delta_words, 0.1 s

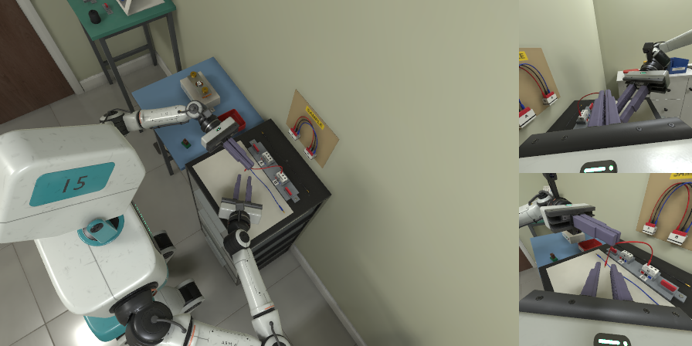R 37 1062 472, 8 38 92, 99 10 -12, 24. L 50 996 497, 70 11 -71, -71 0 -70, 3. Base. Camera 1128, 8 90 42, 100 -8 0

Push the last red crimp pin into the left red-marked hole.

R right 1 down 2 away 4 tipaway 1 tipleft 1 L right 0 open 3 B500500500
